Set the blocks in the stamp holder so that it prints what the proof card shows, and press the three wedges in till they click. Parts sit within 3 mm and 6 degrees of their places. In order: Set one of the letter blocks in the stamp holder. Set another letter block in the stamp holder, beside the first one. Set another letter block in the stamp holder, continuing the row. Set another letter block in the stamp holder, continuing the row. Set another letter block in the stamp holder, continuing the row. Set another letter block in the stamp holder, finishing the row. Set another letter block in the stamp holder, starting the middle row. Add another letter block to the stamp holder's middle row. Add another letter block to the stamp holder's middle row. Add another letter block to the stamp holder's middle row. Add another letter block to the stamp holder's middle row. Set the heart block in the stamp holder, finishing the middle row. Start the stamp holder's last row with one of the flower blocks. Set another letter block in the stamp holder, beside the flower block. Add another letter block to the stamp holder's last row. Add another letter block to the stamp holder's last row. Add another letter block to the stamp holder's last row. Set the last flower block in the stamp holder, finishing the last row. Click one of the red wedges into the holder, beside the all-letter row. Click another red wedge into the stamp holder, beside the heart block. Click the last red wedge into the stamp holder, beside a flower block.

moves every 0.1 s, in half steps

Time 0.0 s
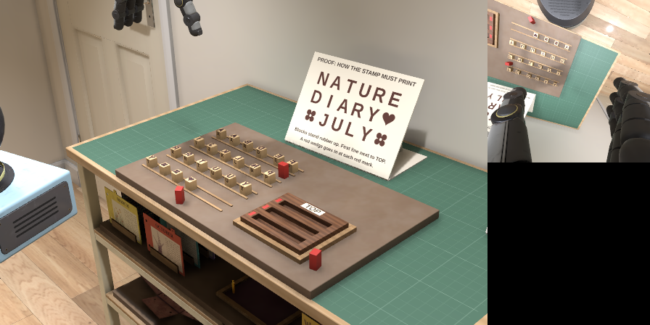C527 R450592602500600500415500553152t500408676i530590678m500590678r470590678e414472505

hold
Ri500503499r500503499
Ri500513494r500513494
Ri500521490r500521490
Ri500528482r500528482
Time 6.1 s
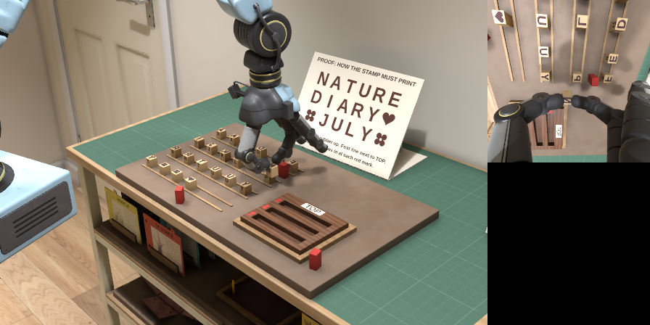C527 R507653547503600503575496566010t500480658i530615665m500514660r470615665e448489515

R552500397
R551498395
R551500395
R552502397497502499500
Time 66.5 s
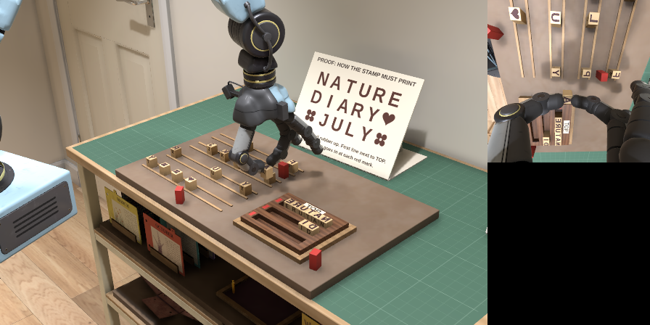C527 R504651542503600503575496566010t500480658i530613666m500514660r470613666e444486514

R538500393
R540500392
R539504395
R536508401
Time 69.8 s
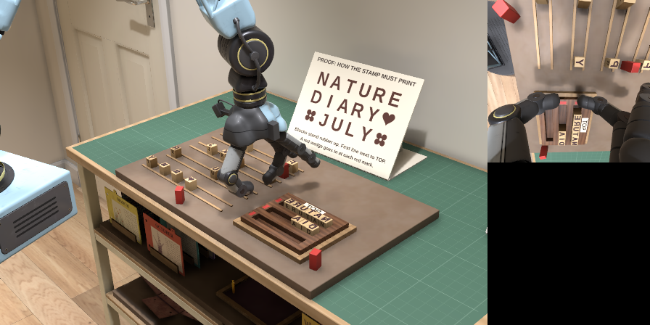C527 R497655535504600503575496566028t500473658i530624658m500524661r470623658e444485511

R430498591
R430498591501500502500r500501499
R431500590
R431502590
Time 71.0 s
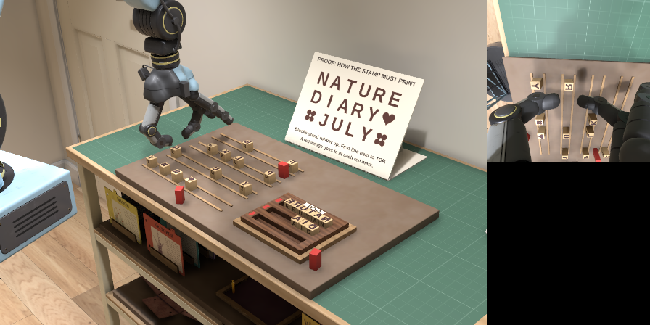C527 R454656589503600502575496565028t500473658i530623659m500525661r470625657e413489541

R488514519
Ri500503497
hold
hold
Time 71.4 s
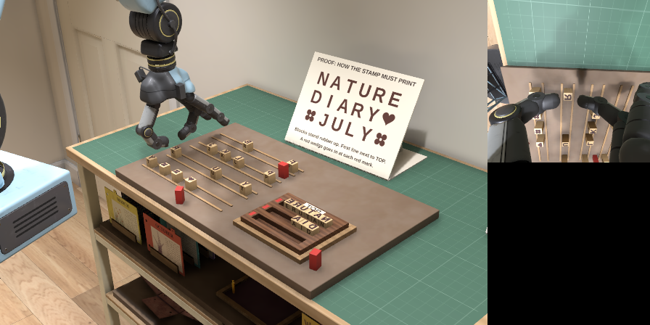C527 R452658593503600502575496566028t500473658i530623659m500525661r470625657e413490543

R503510498t500502500i500502498m500498500
R504518495500502500500t500505500m500494500
R502520496
R500516500t500504500m500494500
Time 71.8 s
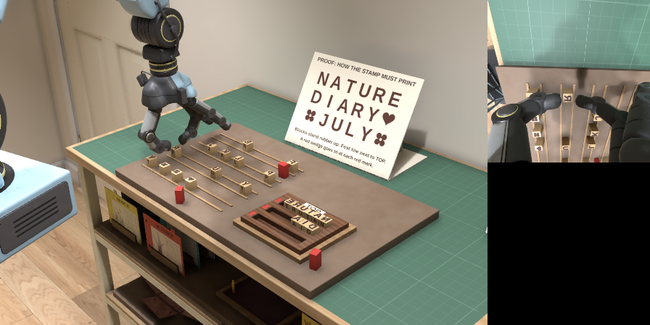C527 R452661592503600502576496565021t500476658i530622660m500520661r470625657e414492545

R500508500t500503500m500494500
Rt500503500m500494500
R500500500t500503500m500494500
Rt500504499m500494499
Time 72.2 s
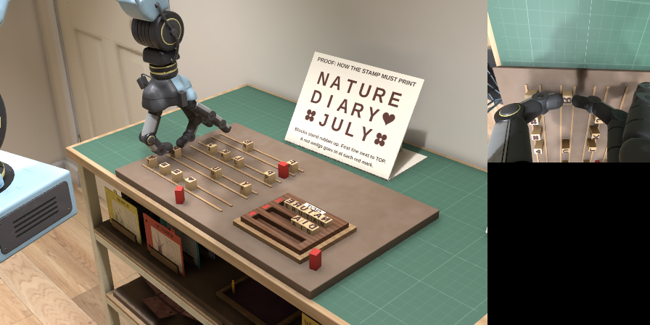C527 R452662592503600503576496565012t500479658i530622660m500514661r470625657e415493546

Rt500500499m500498498
Rt500501499i500500499m500497498r500495504
Ri500499501r500494505
Rt500502499i500498501m500497499r500493505
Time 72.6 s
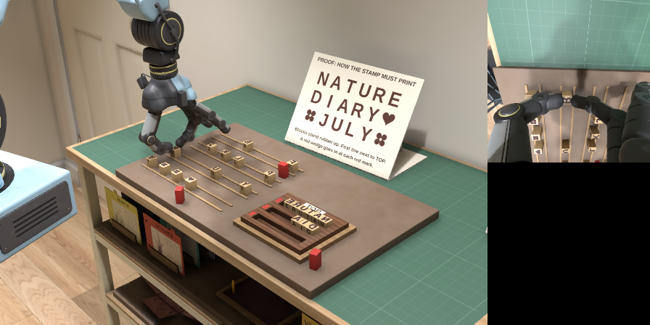C527 R452662592503600503576496565011t500479658i530619662m500513660r470621659e415493546

R501498497i500499500r500495504
R502482496r500495504
R508464491i500495504
R526456465r500496503
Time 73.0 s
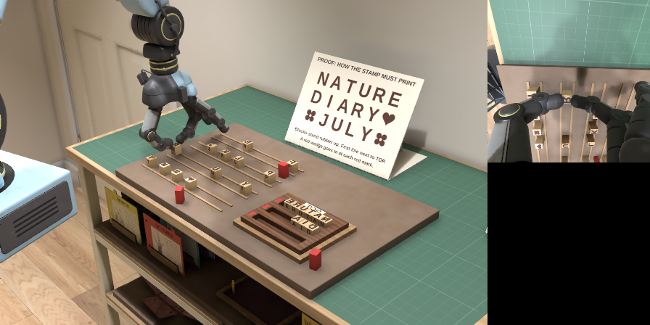C527 R453658591503600503576496565010t500479658i530617663m500513660r470616664e414490543

R547462437
R563478421
R566492414
R568500413
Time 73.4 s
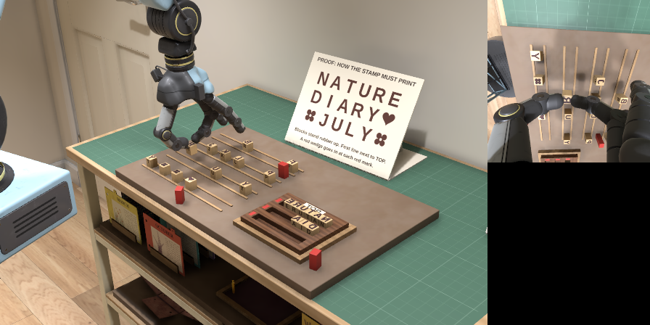C527 R465653576503600503576496565010t500479658i530613666m500513660r470613666e420485532

R569500410
R569500410
R567500411498500501500
R567500411
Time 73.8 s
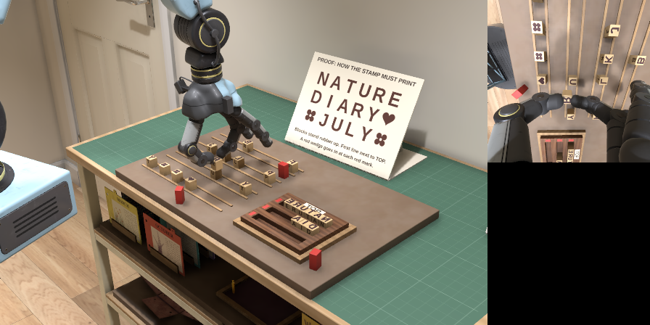C527 R480653557502600503576496565010t500479658i530613666m500513660r470613666e431484522

R567500411
R569500410499500498500
R569500410
R567500411
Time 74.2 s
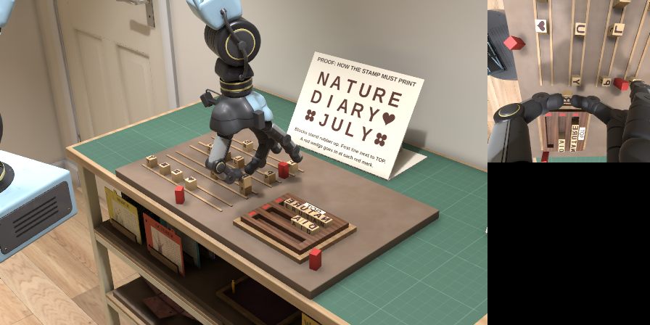C527 R494653538503600503576496565010t500479658i530613666m500513660r470613666e441484512

R567500411
R566502414
R562504419
R547510437
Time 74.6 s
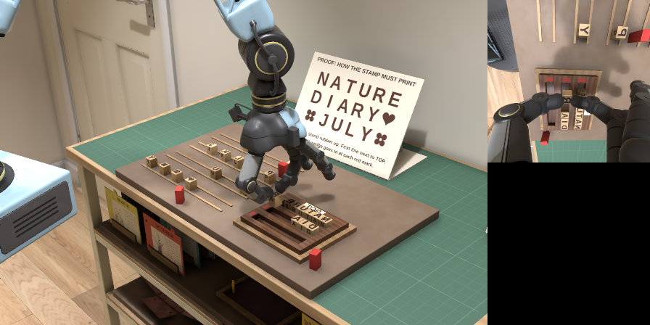C527 R509654520503600503576496565010t500479658i530613666m500513660r470613666e450485502

R531516457
R514512480
R504504495
hold
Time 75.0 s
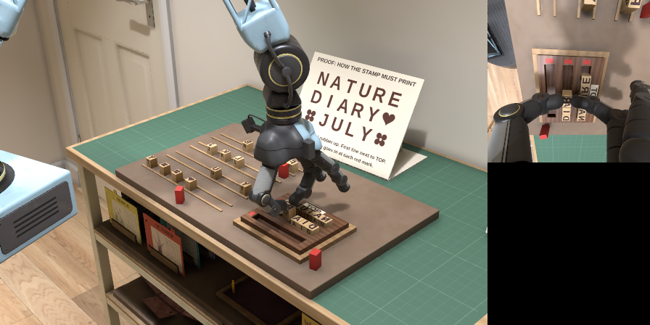C527 R513656514503600503576496565010t500479658i530613666m500513660r470613666e454487500

hold
hold
R502504499498500501500e501504511
R503508498e506508510
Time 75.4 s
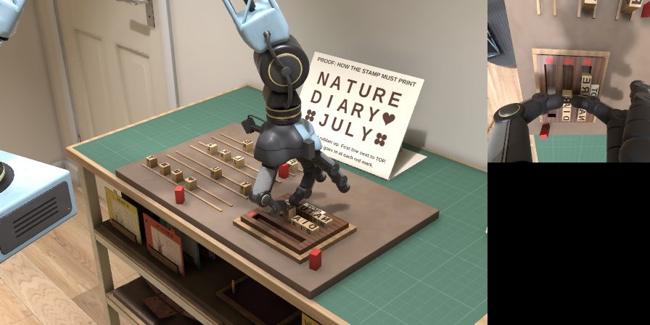C527 R513656514502600502576497565010t500479658i530613666m500513660r470613666e454487501

R502512499e508508507
R500510500e508506502
R500510500e508506502
R500510500e508506502
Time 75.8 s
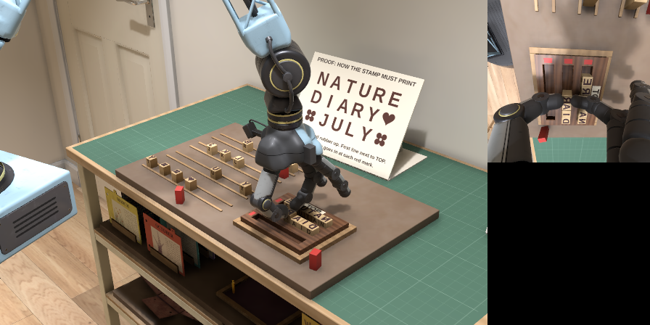C527 R513659514502600502576497565010t500479658i530613666m500513660r470613666e456489502

R501510497e507506501
R501506497e506504499
R502504499e504502500
R502502499e503502501
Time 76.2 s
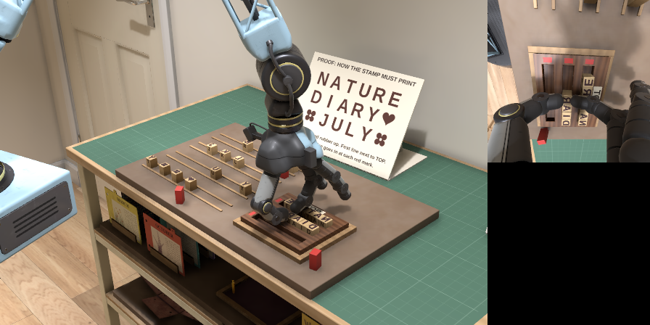C527 R514660514502600502576497565010t500479658i530613666m500513660r470613666e457490502

Re502502499
hold
hold
R500500500t500501499m500498499
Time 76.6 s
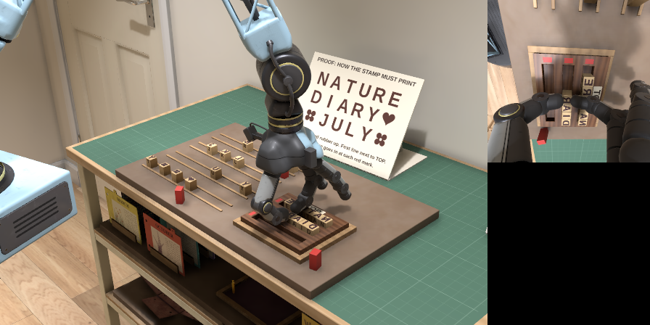C527 R514660514502600502576497565010t500479658i530613666m500513660r470613666e457490501

R500498500m500499500
Rt500499500m500501500
R498496501
R493486508t500498500m500502500
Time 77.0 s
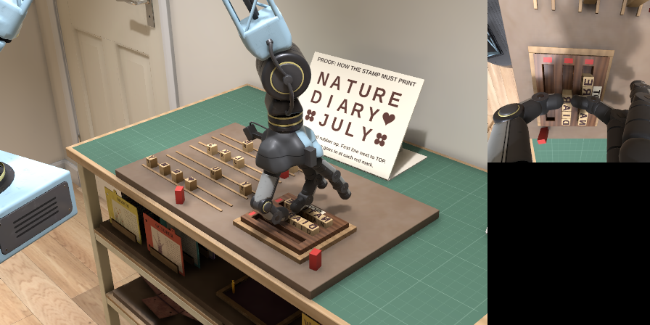C527 R513659514502600502576497565011t500479658i530613666m500514660r470613666e457489501

R485476522t500496500i500505496m500506500r500505497
R468478548t500494500i500508494m500509500r500508494
R452488573t500494500i500509493m500509500r500509493
R442496588t500496500i500507494r500506495
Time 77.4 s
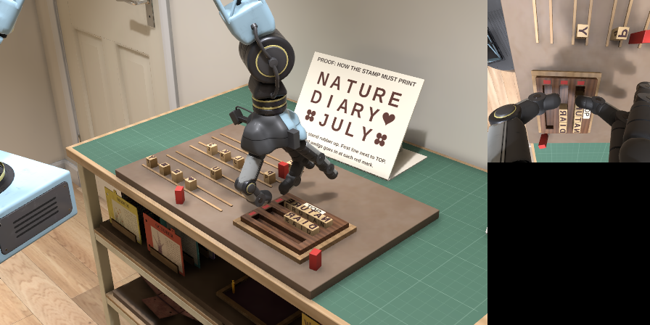C527 R506655526503600502576497565025t500473658i530621660m500522660r470621660e450486506

R440500589t500499500r500504496
R442500588i500502498r500503498
R447504581i500504496
R459512562
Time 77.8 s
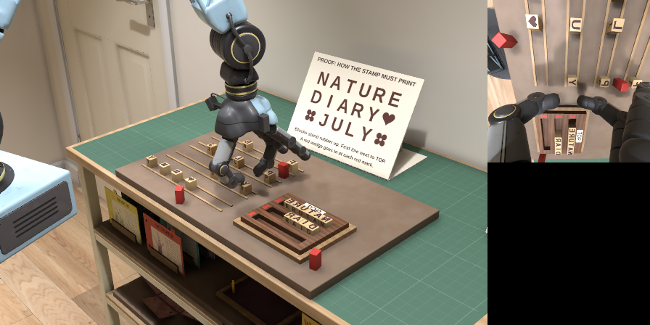C527 R493656543503600501576497565028t500473658i530621660m500524660r470625657e441486517

R475518537
R489514518503500501500
hold
hold
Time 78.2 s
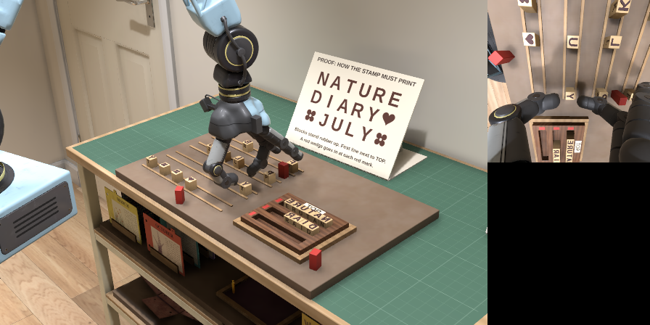C527 R491658547502600502576497565028t500473658i530621660m500524660r470625657e441487520

hold
R504508502500498500500t500502500i500503497m500498500
R506516506t500505500m500495500
R506518506500498500500
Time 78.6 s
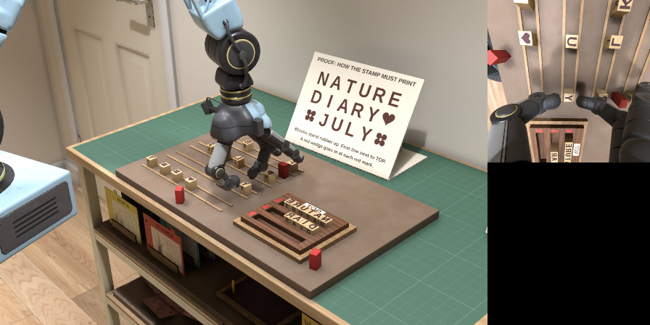C527 R492660548502600502575497566023t500475658i530621661m500521660r470625657e443489521

R501514502t500504500m500495500
R499508498t500503500m500495500
R500504500t500503500m500495500
Rt500503500m500495500
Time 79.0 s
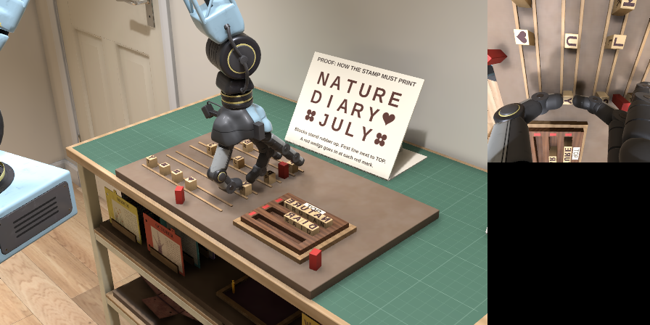C527 R492662548502600502575497566013t500479658i530620661m500516660r470625657e444490522

Rt500504500m500495500
Rt500500499m500499499
Rt500501499i500502498m500497498r500497502
Ri500500499r500495504
Rt500502499i500499500m500497499r500494505
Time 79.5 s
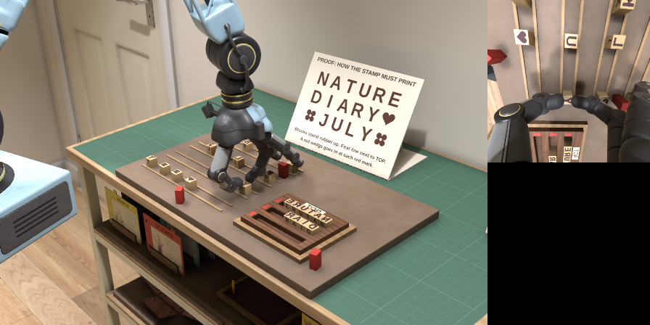C527 R492662548502600502575497566011t500480658i530618663m500514660r470621660e444490522

R500498500r500494505
R501482497i500502499r500493505
R504466491r500494504
R518458467
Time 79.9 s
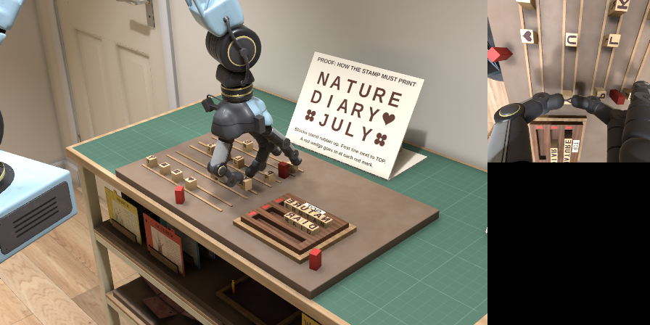C527 R492658547502600502575497566010t500480658i530616664m500514660r470614665e442488520

R535460441
R547476420500502500500i500499500
R552492413
R550502414i500498502
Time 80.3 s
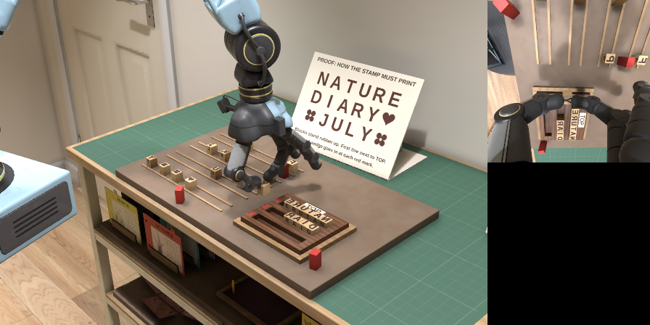C527 R503653530503600503575496566010t500480658i530616664m500514660r470613666e445485509

R548506418i500496503
R536510438
R522516462i500499501
R511512482i500499500
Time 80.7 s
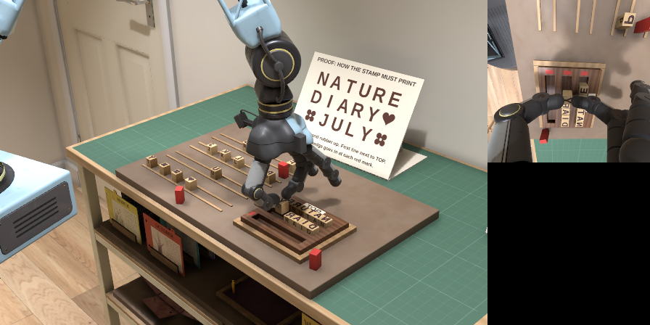C527 R510656518502600503575496566010t500480658i530614666m500514660r470613666e451486502

hold
Ri500501499
Ri500500499
hold
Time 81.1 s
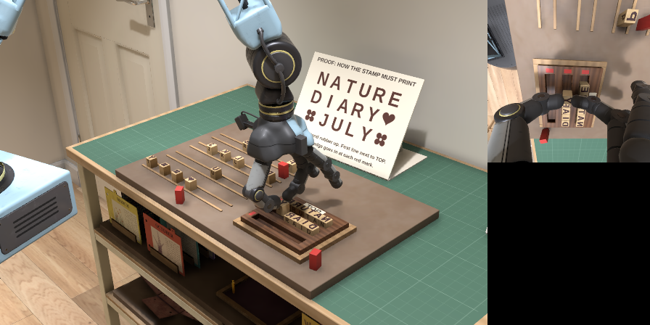C527 R510656518503600503575496566010t500480658i530613666m500514660r470613666e452487502

R499504498
R501508497
R502512499
R502512499
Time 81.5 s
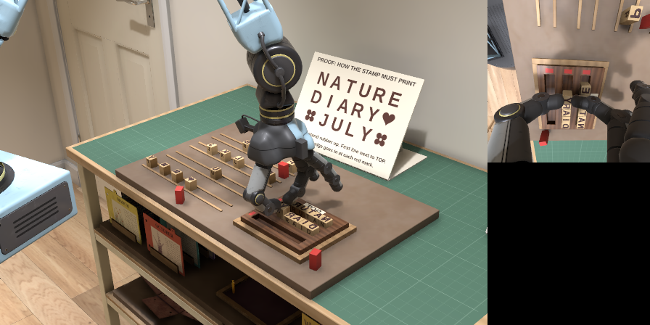C527 R510658518503600502575496566010t500480658i530612666m500514660r470613666e453488502

R500510500
R500510500
R501508497e505506509
R501506497
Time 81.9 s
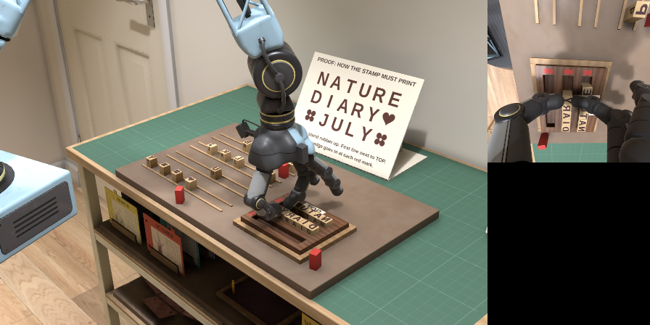C527 R510659517503600502575496566010t500480658i530612666m500514660r470613666e455489503

hold
R500502500
hold
hold
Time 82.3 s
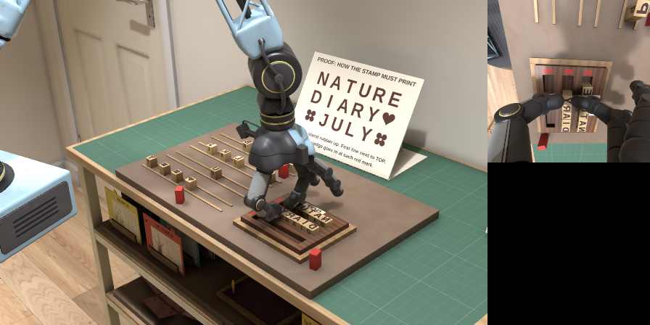C527 R510660517503600503575496566010t500480658i530612666m500514660r470613666e455489504

R500500500t500501499i500500501m500498499
R500498500t500501500i500500501m500499500
Rt500499500i500499500m500501500
R498494501i500499500
R492486507t500498500m500502500
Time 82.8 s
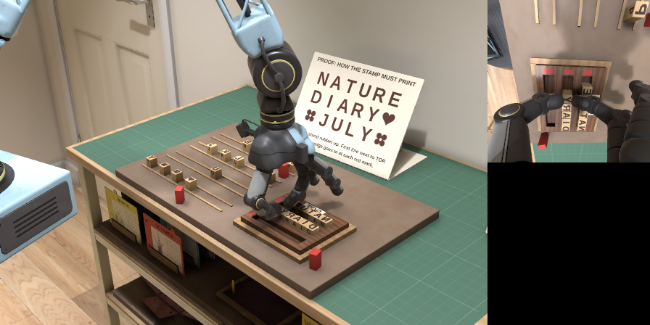C527 R510659517503600503575496566012t500479658i530611666m500514660r470613666e455489503

R479478516t500496500i500506496m500506500r500505497
R458480535t500493500i500508495m500509500r500508494
R437486552i500508495m500509500r500509493
R425494563t500497500i500507495r500507495
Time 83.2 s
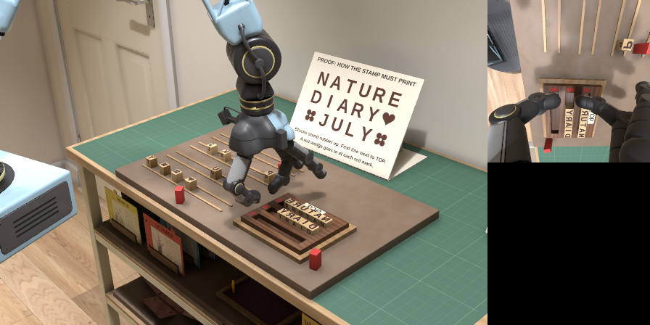C527 R502655524503600503575496566024t500474658i530619662m500522660r470619661e447485506

R420498566t500499500i500505496r500505496
R420500566i500504497m500501500
R420500566
R420498566i500501499
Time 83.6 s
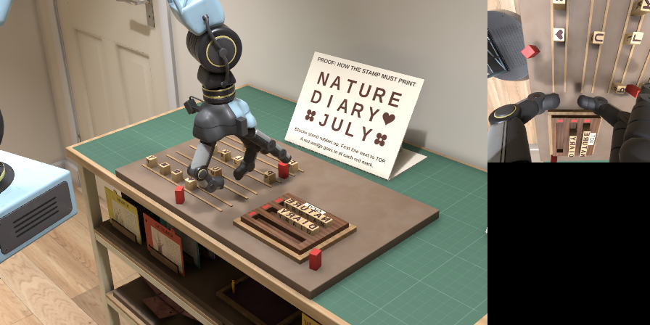C527 R483655540503600502576496565028t500473658i530624657m500525660r470625657e437483514

R420500566
R424502564i500501499
R428506559i500503497
R447512544
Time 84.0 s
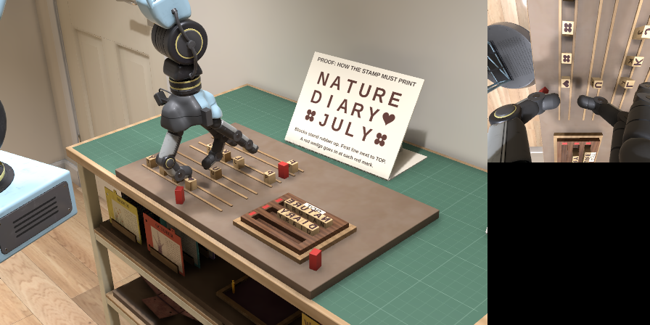C527 R467656553503600502575496566028t500473658i530622659m500525660r470625657e426482522

R466516526
R486512512
hold
R500500500
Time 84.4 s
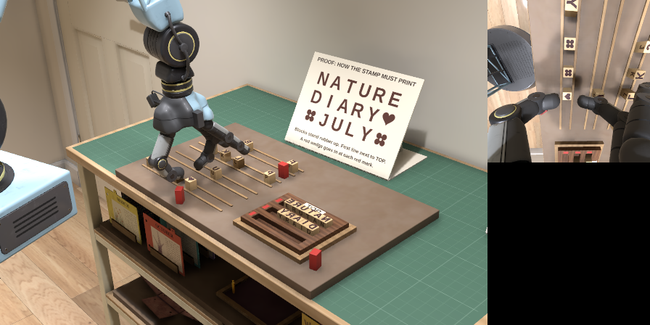C527 R464658555503600502575497566028t500473658i530623659m500525660r470625657e425483526

hold
Rt500502500i500502498m500498500
R501508497t500505500m500495500
R501516497
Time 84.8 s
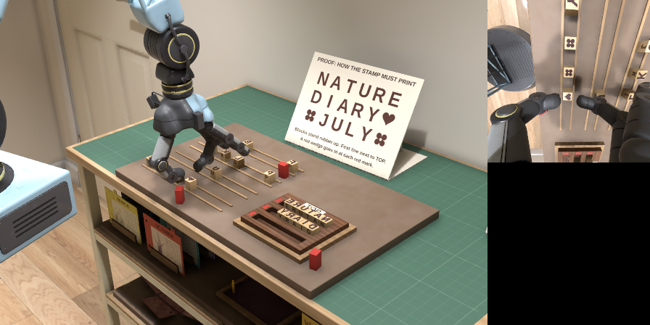C527 R464659554503600502575497566023t500476658i530622660m500522660r470625657e426483526

R499520498t500504500m500495500
R500516500t500503500m500495500
Rt500503500m500495500
R500502500t500503500m500495500
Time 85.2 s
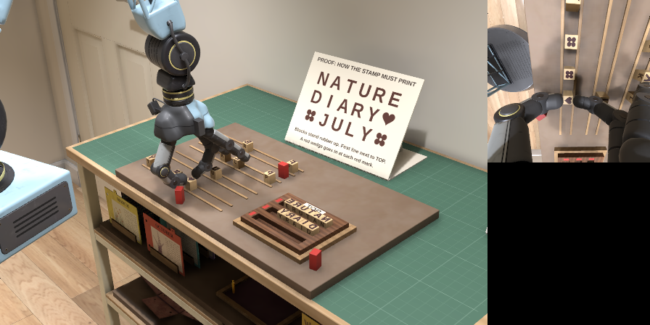C527 R464662554503600502575497566014t500479658i530621660m500516660r470625657e428485527

R500500500t500504500m500495500
R500500500500502500500t500504500m500495500
Rt500500499m500498499
Ri500500499m500498498r500496504
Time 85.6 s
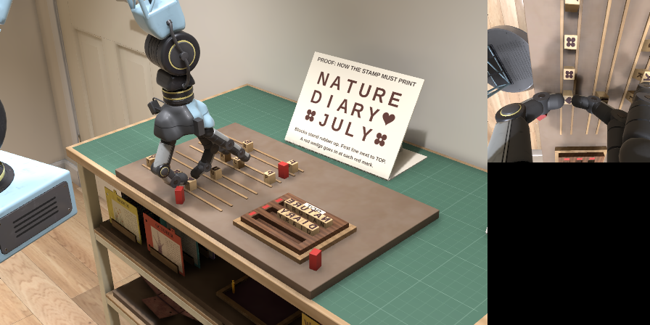C527 R464662554503600502576497565011t500480658i530621660m500514661r470625657e428485527

Ri500499501r500494505
Rt500502499i500498501m500497499r500494505
R500498500
R502484499i500499500r500495504
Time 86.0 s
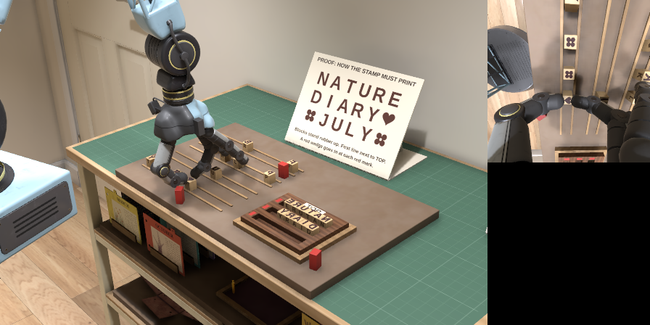C527 R464662554503600502576497565010t500480658i530618662m500514660r470619662e428485527

R506468494i500495504r500495504
R527458478
R549460461
R569474447
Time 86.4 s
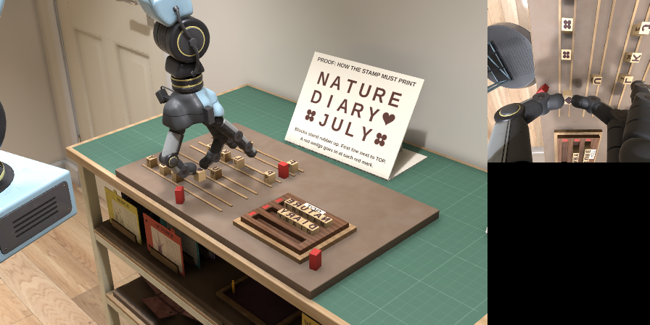C527 R471653549503600502576496565010t500480658i530614666m500514660r470614666e426481520

R576490439
R579500437
R579502437
R577500438
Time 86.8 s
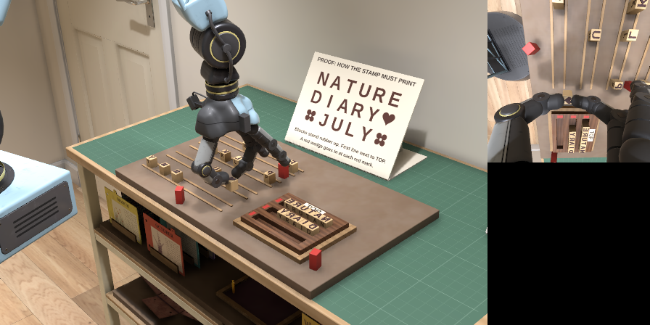C527 R488653536502600502576497565010t500480658i530613666m500514660r470614666e436482512

R577500438
R577502440
R571506443
R554510458
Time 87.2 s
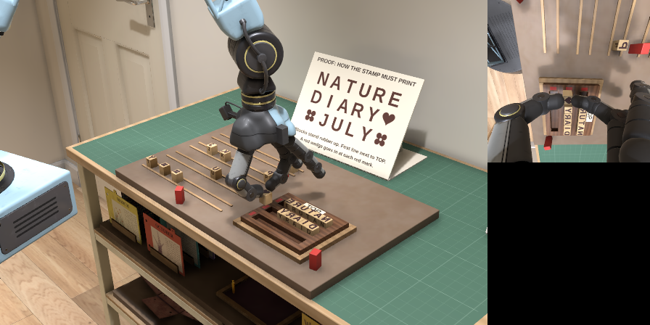C527 R504654523502600503576497565010t500480658i530613666m500514660r470614666e446484506

R534514474
R512512489
hold
R500500500
